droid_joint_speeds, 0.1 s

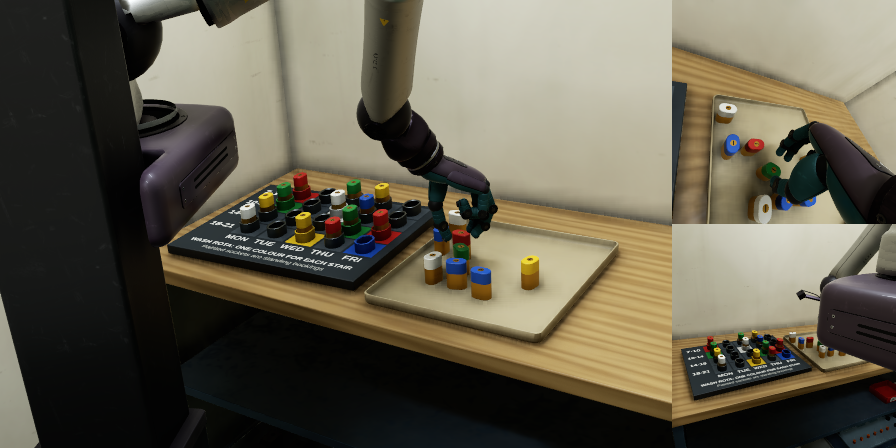R joints 70 72 34 106 40 -45 -49, 417 -338 76, 0 0 -100, 48 -88 0, 28, tips 15 25 124, 24 68 125, 6 68 125, -10 40 66, -22 39 59. Torso joints 913. Camera -842 -457 629, 90 22 -39, 20 -98 -9

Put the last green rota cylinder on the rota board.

[-0.03, 0.14, -0.04, -0.08, -0.11, -0.02, 0.06, 0.70, 0.000, 0.000, 0.000, 0.000, 0.000, 0.000, 0.000, 0.000, 0.000, 0.000, 0.000, 0.000, 0.000, 0.000, 0.000, 0.000]
